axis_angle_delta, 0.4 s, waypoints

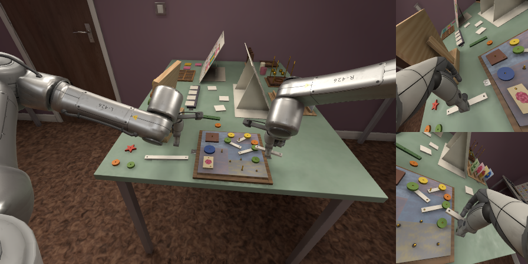R 676 -8 71, 0 -1 -100, 99 -12 0, 1, tips 18 39 122, 19 64 124, 7 48 70, -11 45 62. L 596 308 90, 0 0 -100, -89 -46 0, 21, tips 15 -25 123, 17 -77 124, 7 -47 80, -11 -43 71. Base. Head 23 37. Camera 136 35 526, 73 31 -61, 39 -92 0

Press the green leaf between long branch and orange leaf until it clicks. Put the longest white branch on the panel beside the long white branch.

right position: -1.5 9.3 -0.3; rotation: 0.30 -0.05 -0.95 1.7; gripper: 0.0; thumb: 0.0 0.4 -0.2; index: 0.1 -0.4 -0.2; middle: 0.0 0.0 0.0; ring: 0.0 0.0 0.0
left position: -4.3 9.4 -2.0; rotation: -0.09 0.88 -0.47 0.6; gripper: 2.1; thumb: 0.0 0.0 0.0; index: 0.0 0.0 0.0; middle: 0.0 0.0 0.0; ring: 0.0 0.0 0.0
base: 0.0 0.0 0.0
head: -0.1 0.0
